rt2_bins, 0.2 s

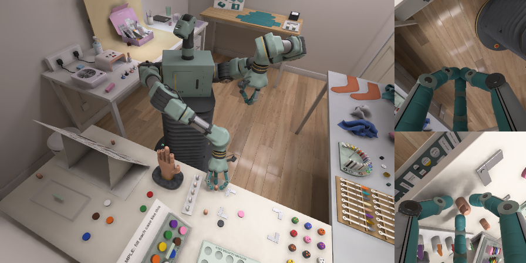R 612 106 22, 45 -3 -89, 89 -10 46, 30, tips 0 -21 145, 21 12 146, -21 12 146. L 375 251 321, -1 0 -100, -46 -89 0, 0, tips 0 8 147, 6 -4 147, -7 -4 146. Base. Camera 1028 -65 844, -67 10 -73, 9 99 6

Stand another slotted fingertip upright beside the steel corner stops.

0 128 128 133 128 128 128 193 128 126 129 128 128 128 128 128 128 128 128 128 128 128 128 254 128 128 128 128 128 128 128 128 128 128 128 128
